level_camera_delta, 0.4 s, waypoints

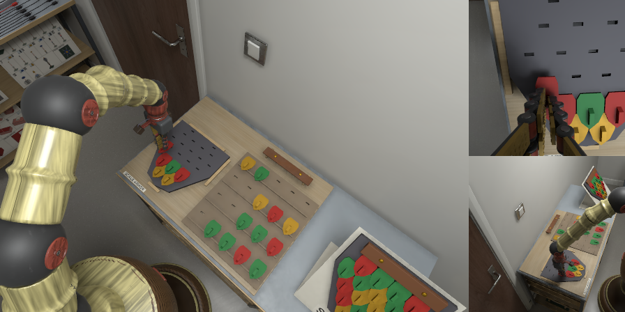R -253 970 547, -7 99 -10, 76 -1 -65, 3. Base. Camera 1042, 2 89 46, 100 -2 0

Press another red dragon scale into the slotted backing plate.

R501506499500500501497 B500500500
